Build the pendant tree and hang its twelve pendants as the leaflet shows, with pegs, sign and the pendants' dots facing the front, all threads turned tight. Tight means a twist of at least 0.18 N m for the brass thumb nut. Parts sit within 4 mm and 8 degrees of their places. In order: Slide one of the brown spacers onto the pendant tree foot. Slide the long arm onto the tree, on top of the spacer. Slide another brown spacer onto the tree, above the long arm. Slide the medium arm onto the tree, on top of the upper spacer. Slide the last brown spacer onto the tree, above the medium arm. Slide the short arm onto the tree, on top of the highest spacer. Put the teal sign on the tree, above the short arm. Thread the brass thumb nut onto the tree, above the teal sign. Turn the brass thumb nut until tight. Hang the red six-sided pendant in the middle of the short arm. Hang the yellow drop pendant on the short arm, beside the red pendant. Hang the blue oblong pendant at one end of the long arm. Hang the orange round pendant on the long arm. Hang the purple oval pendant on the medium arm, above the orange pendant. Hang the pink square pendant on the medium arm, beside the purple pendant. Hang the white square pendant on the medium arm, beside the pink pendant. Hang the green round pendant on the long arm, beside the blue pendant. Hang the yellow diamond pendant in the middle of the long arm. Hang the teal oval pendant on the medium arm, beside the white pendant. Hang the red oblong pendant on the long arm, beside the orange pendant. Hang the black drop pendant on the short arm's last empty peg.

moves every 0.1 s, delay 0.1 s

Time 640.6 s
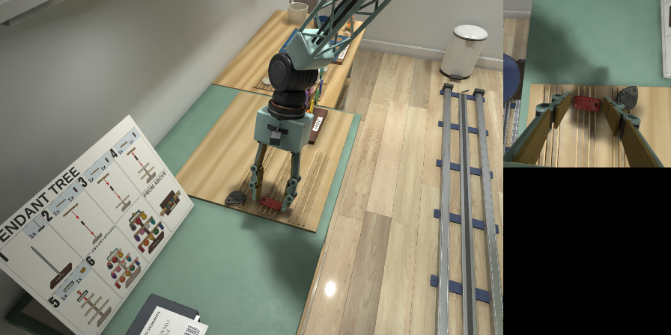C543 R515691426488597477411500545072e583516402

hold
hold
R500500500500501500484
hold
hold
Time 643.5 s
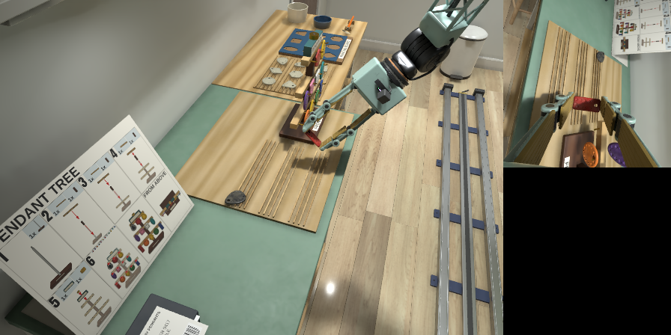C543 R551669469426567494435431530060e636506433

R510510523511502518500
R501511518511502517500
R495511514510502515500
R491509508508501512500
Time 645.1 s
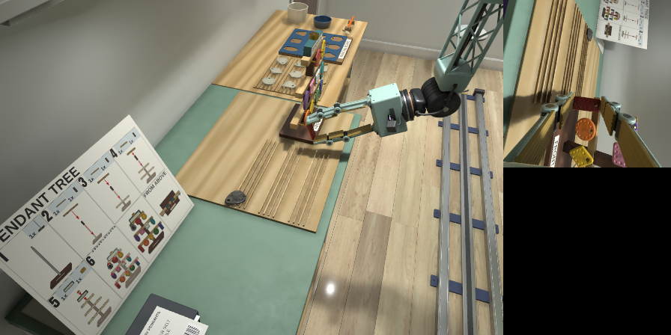C543 R550676481408539508463408514060e636528451

R494503501501500501500
R494504501502500504500
R495504502503500507500
R496504502503500511500
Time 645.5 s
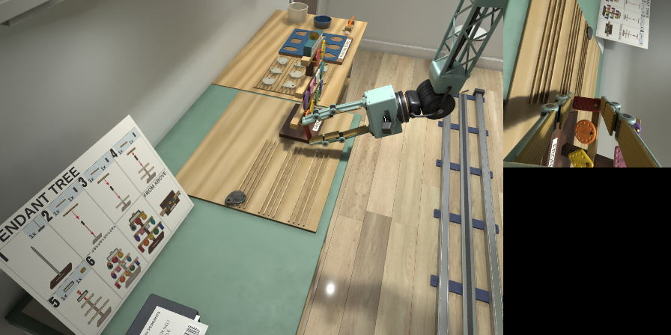C543 R548677482407536509465407513060e634532454

R497504502504500513500
R497505502505500514500
R496504501505500514500
R496503501504500513500
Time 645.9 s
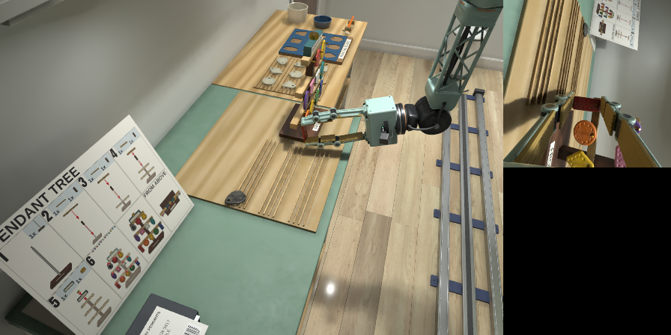C543 R546679483403520510480402507060e633546462

R496503501504501511500
R496502502503501508500
R497501501502500505500
hold
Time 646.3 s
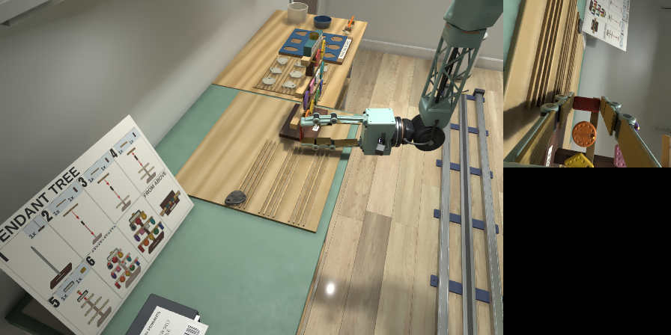C543 R544680483401507511494400502060e631557466

R500501500
hold
hold
R500500500500500500510
R500500500500500500507
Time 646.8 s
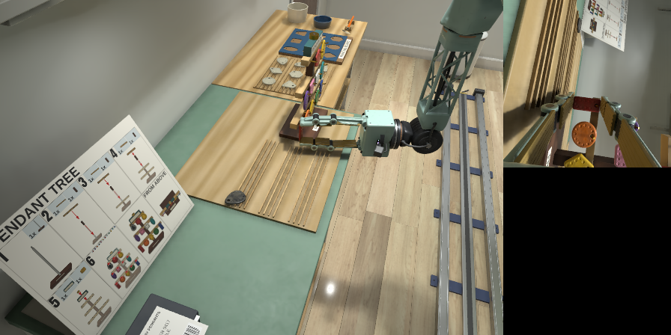C543 R544680483401506511494400502060e631557466

hold
hold
hold
hold
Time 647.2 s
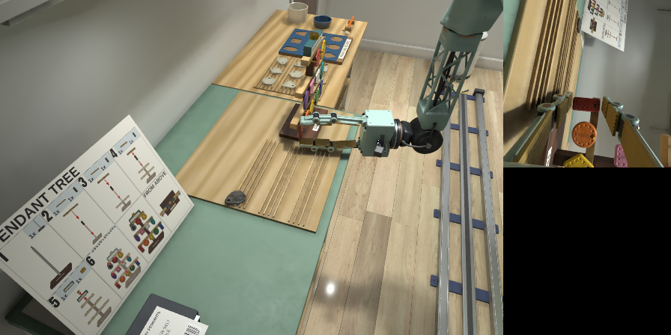C543 R544680483401506511494400502068e631557466

hold
hold
hold
R504499500
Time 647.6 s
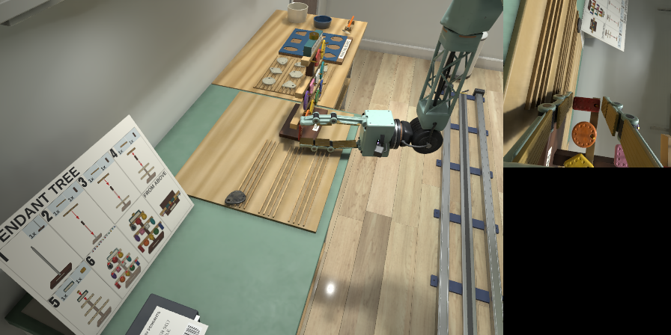C543 R544680483401506511494400502067e631557466

R508499499
R515498497499499497500
R517496495499498494503
R514490490499496489500
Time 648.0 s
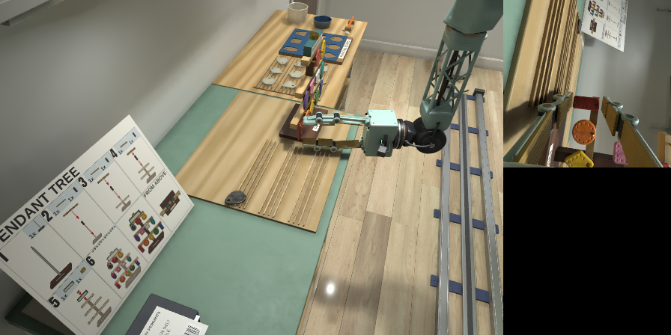C543 R548679483401508511492400502067e636553466

R505486486499494485500
R498482481499493481500
R494479479500492480500
R489479477501491480500
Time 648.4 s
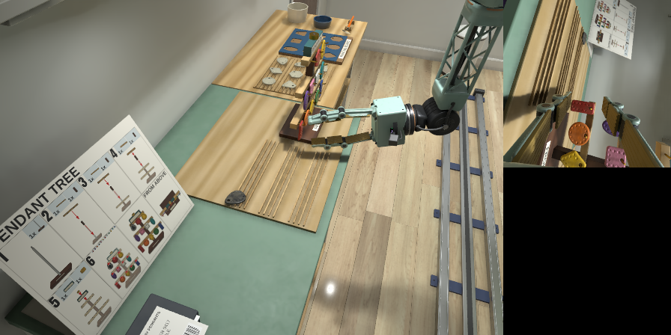C543 R550674477404528504473404502070e638530454

R486481477501491480500
R482485479502491480500
R479489480503491480500
R475495481504491481500
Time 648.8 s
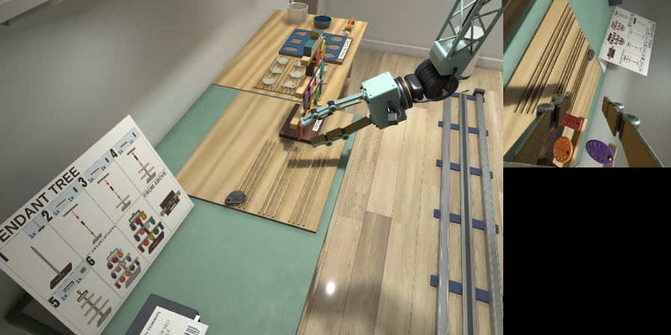C543 R544667467415552493449414495070e632510435

R471499481505491481500
R468504480506491482500
R465507479506491482500
R461511477506491482500
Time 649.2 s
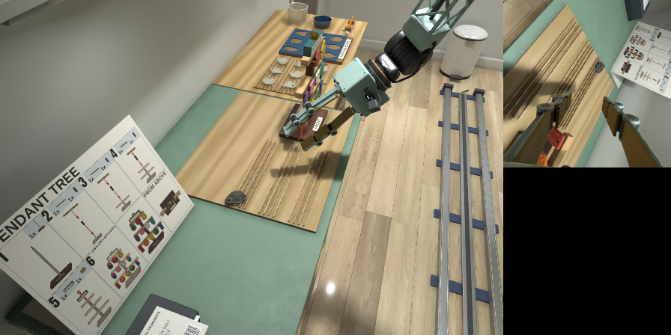C543 R532667459432572487430431482070e620503420

R459513476506492482500
R460513476507493484500
R462513476506493485500
R464512475506494486500
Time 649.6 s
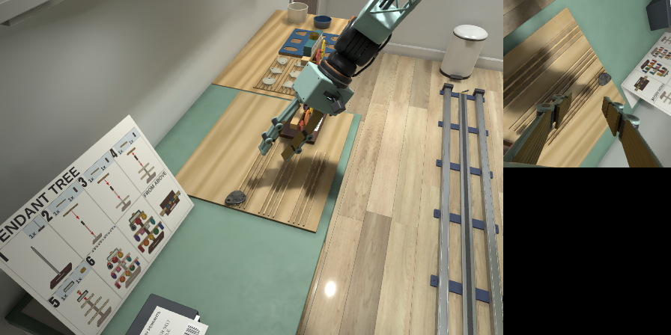C543 R516672450453587486419451468070e602505408

R465513475506495486500
R466512475506495487500
R468510476506495486500
R471510476506495486500
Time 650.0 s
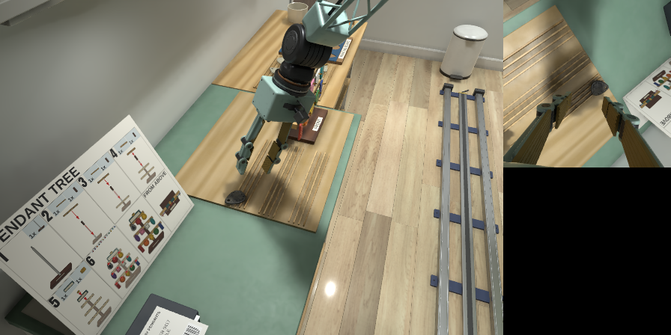C543 R501677440472595490414470458070e586510398

R475509478507496485500
R480509482507496485500
R485507488506497487500
R493505493504498491500
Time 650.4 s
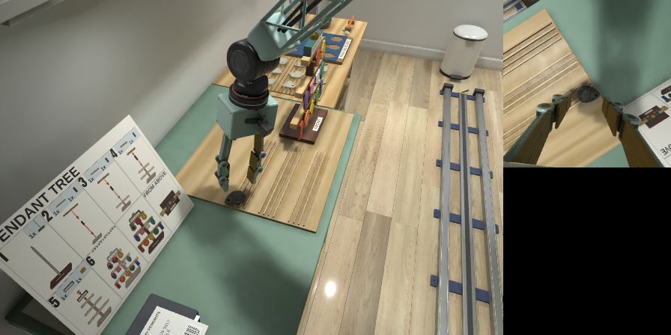C543 R491680432494600497413493451070e572519389

R498502498502499495500
hold
hold
hold
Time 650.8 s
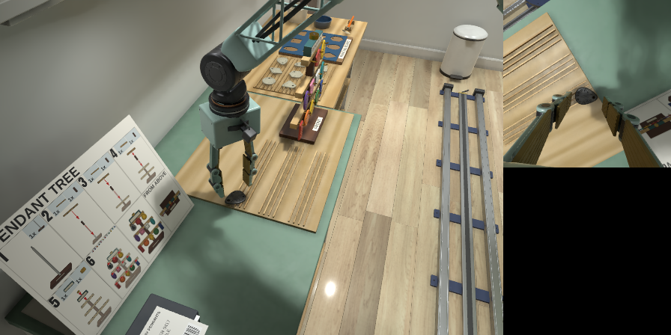C543 R490681431501600500414501450070e569521388

R500504500
R500509500
R501517501
R501521501501500501500
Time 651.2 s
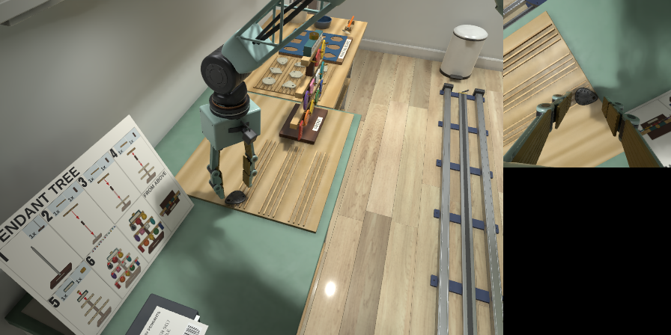C543 R490684431500600500414500450070e568523388

R501520501
R500516500
R500510500
R500506500
